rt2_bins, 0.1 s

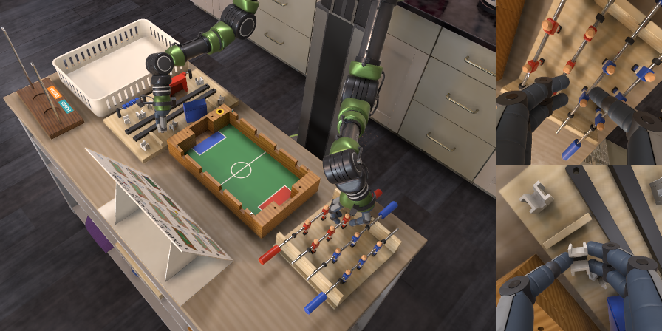R 656 -201 932, 12 -10 -99, -49 -87 3, 14, tips 0 -16 144, 12 15 146, -12 15 146. L 537 523 1021, -1 -10 -100, -41 91 -9, 23, tips 0 21 145, 12 -20 147, -12 -20 147. Base. Camera 1176 781 2056, -43 -44 -78, -72 69 1

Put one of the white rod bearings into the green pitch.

0 122 141 139 130 129 143 254 128 128 128 128 128 128 128 128 128 128 128 128 128 128 128 207 128 128 128 128 128 128 128 128 128 128 128 128
